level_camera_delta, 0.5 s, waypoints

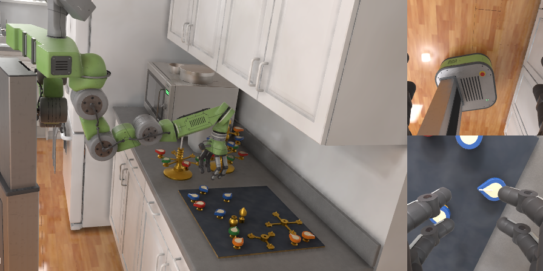R 132 775 1680, -5 100 -4, -65 0 76, 46, tips 18 -31 147, 18 31 147, -18 31 147, -18 -31 147. L -680 858 2137, 0 100 0, 92 0 39, 126, tips 18 74 147, 18 -74 147, -18 -74 147, -18 74 147. Base. Camera 893, 4 35 94, 99 -13 0

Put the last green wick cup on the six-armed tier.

R544514395498615507499t500500500i500500500m500500500r500500500 L500500499500500500500
